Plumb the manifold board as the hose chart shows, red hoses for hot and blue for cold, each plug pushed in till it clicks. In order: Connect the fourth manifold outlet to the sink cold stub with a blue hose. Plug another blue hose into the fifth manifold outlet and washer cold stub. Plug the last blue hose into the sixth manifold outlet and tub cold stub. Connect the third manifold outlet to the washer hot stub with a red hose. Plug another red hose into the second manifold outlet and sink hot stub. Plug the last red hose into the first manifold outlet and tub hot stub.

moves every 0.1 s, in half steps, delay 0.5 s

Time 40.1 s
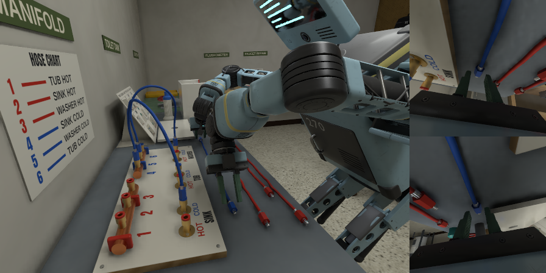C519 R490593515490582557401500483031e533520545 L515594373509582443599500516031e545512346

hold
hold
hold
hold
R488484497490504503500 L494482499507496507500e509480487
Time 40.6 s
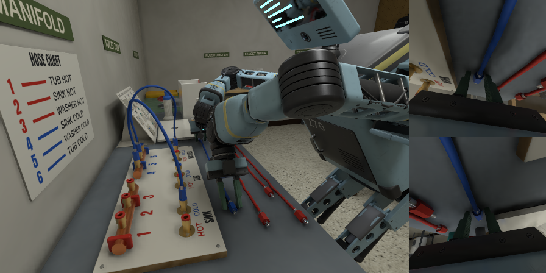C519 R490596516491582557401500483020e533521544 L516596374510582444599500516020e545513346

R479462492479508506500 L490460501515490514500
R473440489473512507500 L487440505522486518500
R471432489469514509500 L487434505526484521500
R467428489467514511500 L485430505528482523500
R467430487467514511500 L485430505526482523500
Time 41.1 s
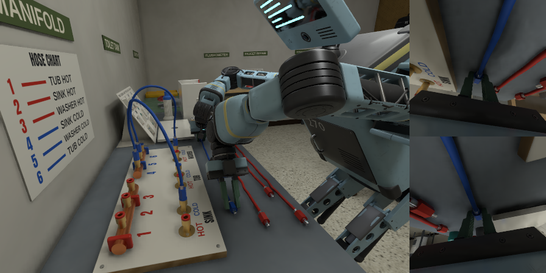C519 R489595515491583555401499484019e533521545 L515595373509583445598501517019e545512345

R467430487467514509500e517482514 L485430505526482521500
R465430484467514509500e513482509 L483430506528482521500
R466438482467514509500e511484507 L481438510528482523500
R466446478467514509500 L480450516526484523500
R465454472467514509500 L475458524526484523500
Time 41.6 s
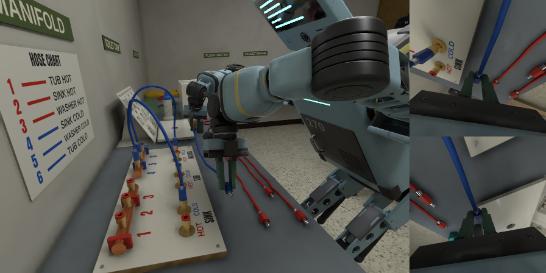C519 R480576512488595528401488500019e539516551 L511576375497595468592515535019e554502332

R463464468469514509500 L471468529528482521500
R462476462469514509500 L466480537528482521500e507500493
R460486458469514509500 L464490543526482523500
R460494454469514509500 L463498548526484523500
R461498452469512509500 L461504552528484523500
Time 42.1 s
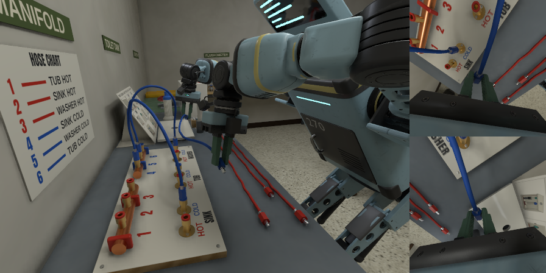C519 R472562507483599503403483516019e542513553 L506563378482598488582522553019e562498323

R461500450469512509500 L461506552528484523500
R459498450469514509500 L461506552528482523500
R459498450469514509500 L461506552528482523500
R459500452469514509500e487512489 L461506552526482523500
R455500447467514509500e485514486 L459506550526482523500
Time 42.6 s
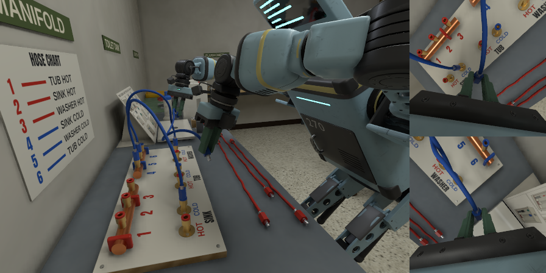C519 R461558494474593476408483534019e539515550 L495561391461591509566521572019e562500323

R449500445467514509500e480518480 L459506550528484523500
R440502438467514511500 L457510546528484523500
R432504433465514510500 L459512544526484523500
R430504433467514509500 L460510538522484520500e475540524
R434506437471514507500 L467512533518488516500e480534522
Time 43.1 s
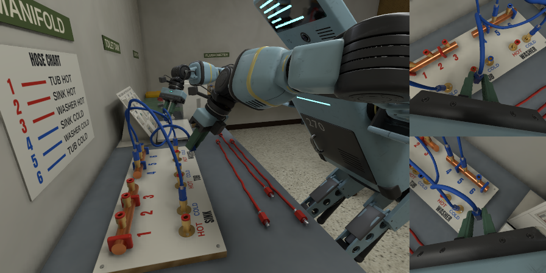C519 R449558480462580454414488550019e535519547 L484562405440577522549513586019e557505327

R449504453479510508500 L476508522513492511500
R467506470487506505500 L487506513507494507500
R482498484492504503500 L491500507504496504500
R493500491 L496502504502498502500
hold
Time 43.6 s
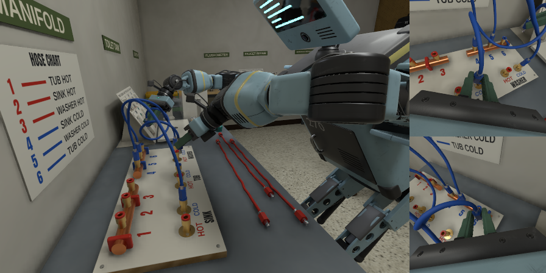C519 R433559464451563440421498561019e527526536 L475565415426561527537503593019e550515332

hold
R500500500
hold
hold
hold
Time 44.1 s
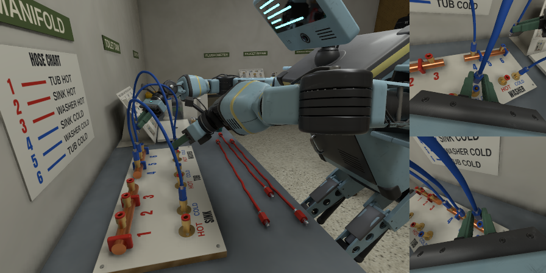C519 R428559459448557437423500564019e525529531 L473566417423558527534500594019e549519334

hold
hold
hold
hold
hold
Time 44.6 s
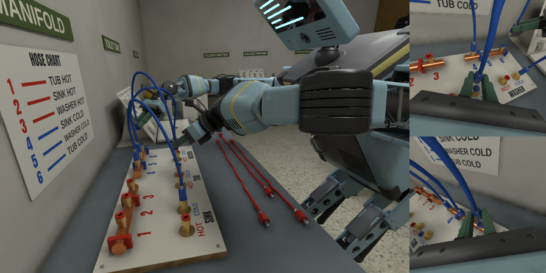C519 R428559459448558437423500564019e524529531 L473566417423558527534500594019e549519334

hold
hold
R500502500 L500502500
R503514494 L503514506
R507528491 L505528511
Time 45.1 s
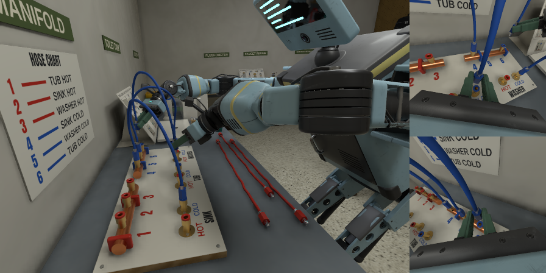C519 R428559459448558437423500564019e524529531 L473566417423558527534500594019e549519334

R507538491 L505536511
R504538496 L503538508
R502536496 L502534504
R500532498 L500532500e498516504
R500530500 L500530500e500512500
R500526500 L500528500
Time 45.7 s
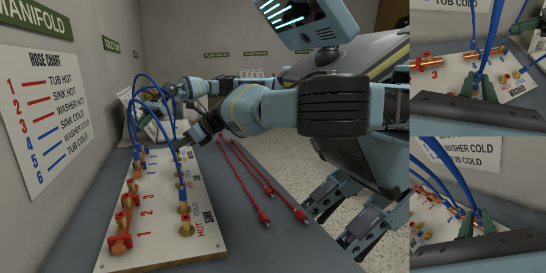C519 R429564458448558437423500564019e525531531 L474570419423558527534500594019e548522335

R500528500 L500526500
R498532498 L500528500
R498536498 L498528500
R498536498 L498532500
R498544498502500496500 L498538500
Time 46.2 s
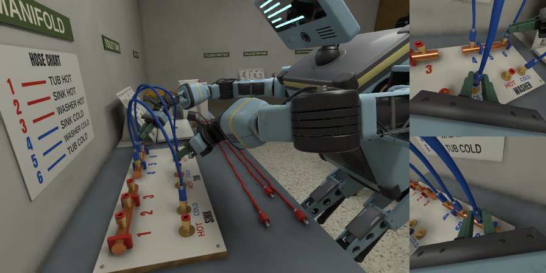C519 R430572458447557437423500564019e525535531 L474578419422557528534500594019e547527336

R498550498 L498544500
R496558498 L498550500
R496562498 L498550500
R496562498
R496556498
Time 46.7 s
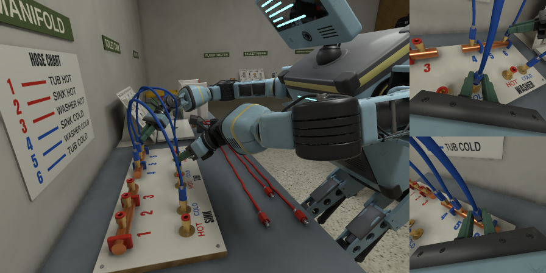C519 R430573458446555436423499564019e525537531 L474579419421555528533500594019e547530336

hold
hold
R496534498 L498528500e498492504
R498512498 L498512500e498480504
R498502498 L498502500
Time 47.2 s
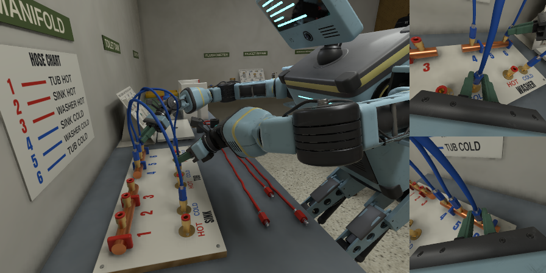C519 R430574458445554436423499564019e525538531 L474580419420554528533500594019e547532336

R498496498 L498498500
L500496500
hold
hold
R498494498
R498492498
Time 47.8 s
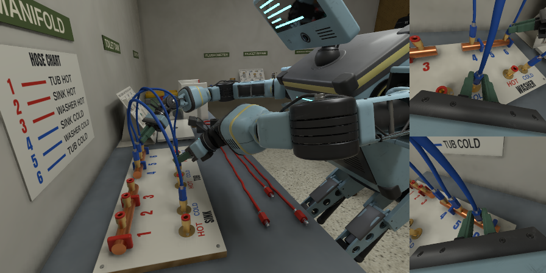C519 R430574458447557437423500564019e525537531 L474580419423557528534500594019e547529336

hold
hold
R500500500500500500500 L500500500
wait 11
R500500500500500500512 L500500500500500500512
hold
hold
hold
R502500502 L504500498
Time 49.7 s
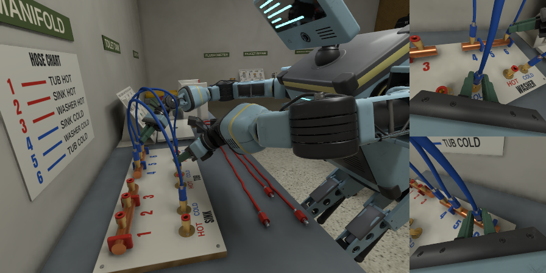C519 R430574458448558437423500564019e525536531 L474580419423558528534500594019e547529336

R514492518 L523496492
R530484537500500500497 L544490480498502500500
R545480551508496499500 L550482463492506495500
R551484553519490494497 L544480446485510486500e531446453
R551484551527488491500 L537480437478514482500
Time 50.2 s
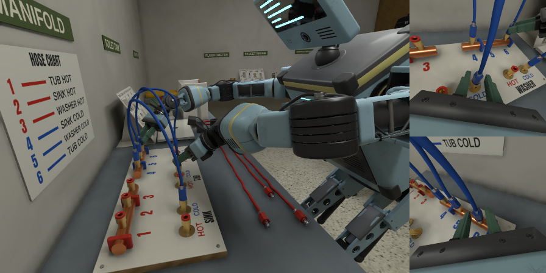C519 R430574458448558437423500564031e525536531 L474580419423558528534500594031e547529336

R553486550531486491500 L535480433474516479500
R558488544533486491500 L537480435474518477500e537430472
R560488538533486489500 L543480438474518477500e539434474
R563490533533486489500 L546482440474516477500e536446478
R563490531533486491500 L548484441474516477500e536456478
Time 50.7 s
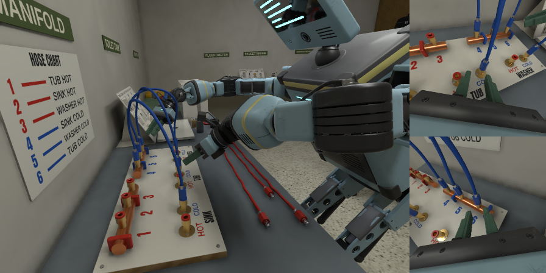C519 R442569472454569444419494559025e532530543 L486575407431568526542508591031e554519325

R565492531531486489500 L548482443474518477500
R565490531531486489500 L550482441472518477500
R565488531533486489500 L552482441472518477500
R565488533533486491500e515472510 L550482441472518477500e527496477
R565490531533486491500 L548482441472516479500e522500480
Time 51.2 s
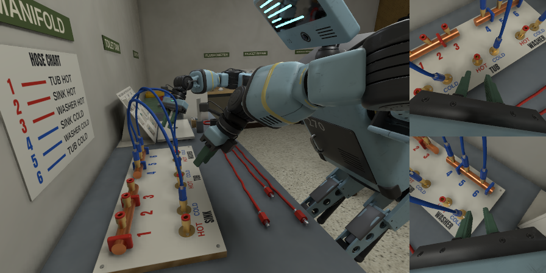C519 R457567481465585460412486546025e537522550 L497571392448584518557518581031e564504318

R563492531533486489500 L548486443474516479500e518504484
R561496530533486489500 L545490448474518477500e511508487
R559502528531486489500 L543498454472518477500e505502494
R558510526531486489500 L538506462472516479500
R554518524533488491500 L535514469472516479500
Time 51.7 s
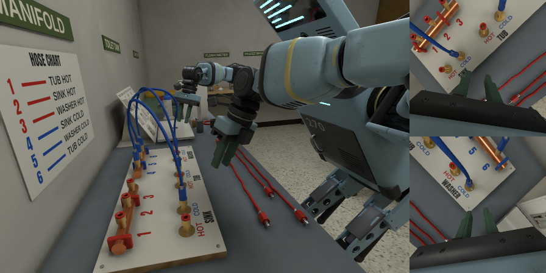C519 R474564489476596484406482530025e541516553 L510566376468595503573523565031e572500312

R552528521533488489500 L532526477472516477500
R549534517533486489500 L530534485474518477500
R545540517531486489500 L527540493474518479500
R545544517531486491500 L524544496472516479500
R545544515533486491500 L522544498472516479500
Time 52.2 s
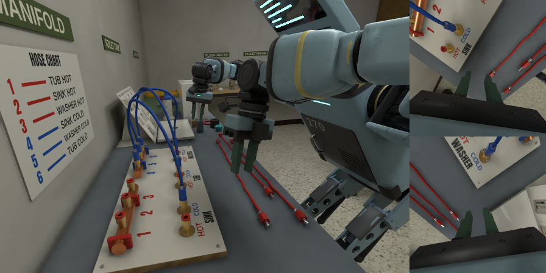C519 R490565497485598510402484513025e543513554 L521566364486597483586521546031e573500311

R543544514533488489500 L520544498474516479500
R541542512529488491500e477506473 L520542498476516479500
R537536512525488492500e480504476 L518538498478514482500
R527526509519492494500 L514526499485510488500
R518516506513496495500 L508516499491506491500
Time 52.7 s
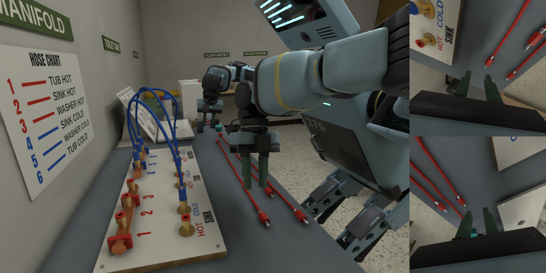C519 R503575501490592538400491496025e539514550 L529576362501592460595511528031e564501319

R508508501506498497500 L504508498494504495500
R504506500504498498500 L502506500496502498500
L502502500
hold
hold
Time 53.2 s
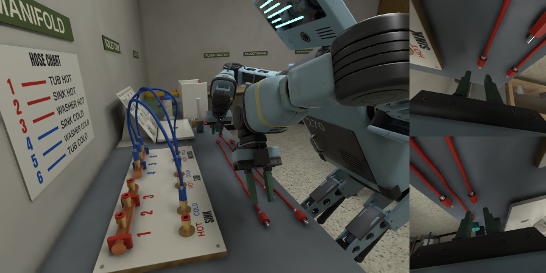C519 R511584504492583556401500486025e534516545 L533585361508583444599501515031e556505328

hold
R500518500 L502518500500502500500e495504506
R502536500 L502536500e491514505
R502544498 L502542500e489522505
R500538498 L500538500e489522507
R500532500 L500532498
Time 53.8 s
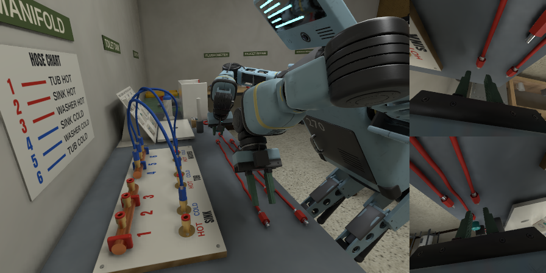C519 R511584504492582557401500486025e534516544 L533585361508582443599500514031e556505328

R500526500 L500526500
R500516500 L500516500
L500506500
hold
R500502500500500500475 L500502500500500500469
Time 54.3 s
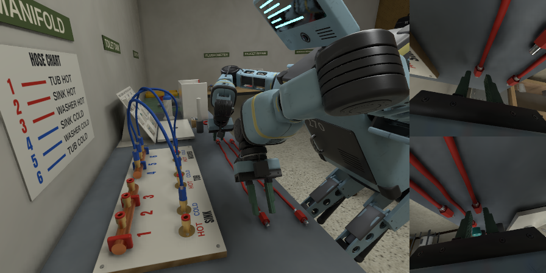C519 R512594504492582557401500486025e532520543 L534594361508582443599500514031e553510330

hold
hold
hold
hold
hold
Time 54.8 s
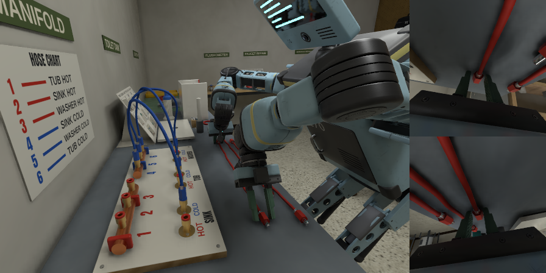C519 R512596504492582557401500486025e531521542 L534596361508582443599500514031e553511330

R490482497491506505500 L484484498510498505500
R485462492481512510500 L472462497519496510500
R483442490475516511500 L464442498525494513500
R481434490471518513500 L462434500527492513500
R477430490468518515500e539474536 L458430500531490513500
R477432490470518515500 L456430500531490513500
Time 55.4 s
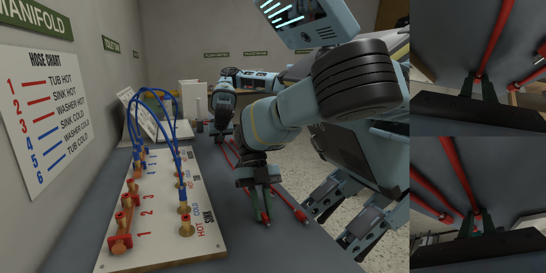C519 R511595504492583556401499487019e532521543 L533595361507583445599501514019e553511329

R477432488470520515500 L456432498531492513500e540482466
R475432487468520515500 L454432499531492513500e535486471
R478438484468520515500 L450436501531492513500e529492477
R478448478470518515500 L446444500531492513500
R479458468470518515500 L438454500531490513500
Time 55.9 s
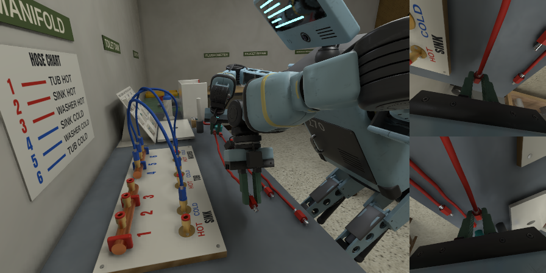C519 R506580501489593536401487503019e541515553 L523580361501594466597507522019e564505317

R480468460470520515500 L432464501529490513500
R481478452468520515500 L423474504529492515500
R482490444468518515500 L417484506531492515500
R484500436468518515500 L411492503531490515500
R485506432470518515500e489502491 L407496503531490515500e472522515
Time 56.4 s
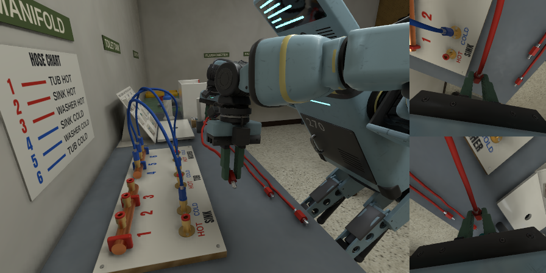C519 R500562495479597509407477528019e548513558 L508563361490599496593511534019e571503312

R485508430468520515500e485500486 L403498504531490515500
R485508430468520515500 L403498506529492515500
R485508430468518517500 L403498506529492515500
R481506432468518517500 L405498506531490513500
R472508439468520515500 L412500515531490513500
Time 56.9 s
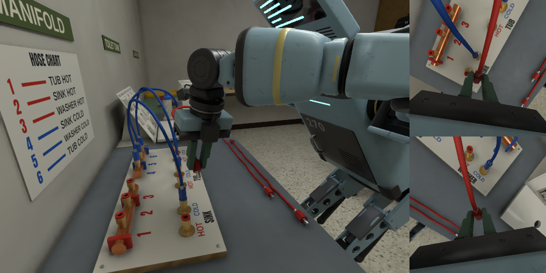C519 R496560482466593488416476549019e546514557 L488558362478596519589511544019e566509314

R461508444468520515500 L419502526531490515500
R447508452470518515500 L427504541529490515500
R434508459470518515500e476524479 L436506554529490515500
R422508472470518515500 L449508565529492513500
R419508482473518513500 L461508566527492513500
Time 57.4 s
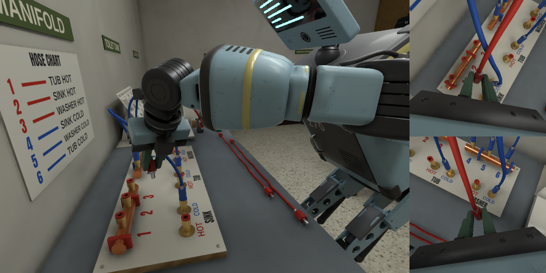C519 R491562463450581470430482569019e540517552 L462558363465583542584508554019e555519323

R435506489479512510500 L474504556519494510500
R456504496487508507500e493510491 L488504537512496505500
R476502500e496502496 L496502522506498503500
R488500499498502502500 L499502512
L500504504502500500500
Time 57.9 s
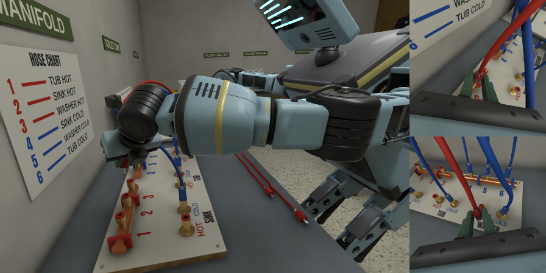C519 R474564452434564460445495583019e534524546 L445559377451564559578502562019e548529333

hold
hold
L500500500
hold
hold
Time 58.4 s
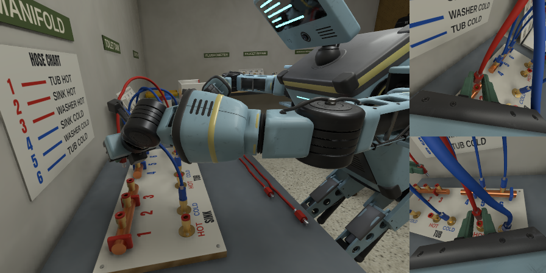C519 R466565451430558459449500586019e533527545 L443560384447558562576500565019e547531335

R501514494 L506514505
R503528488 L509528509
R505536488 L507538509
R503536492 L505538507
R500534496 L504534504
R500532498 L502530500
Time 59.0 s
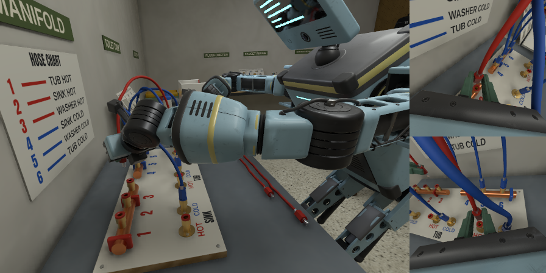C519 R466565451430558459449500586019e532527545 L442560384447557563576500565019e548531335

R500530500e498510498 L500530500
R500528500 L500528500
R500526502 L500524500
R498524500 L500528500
R498524500 L498532500
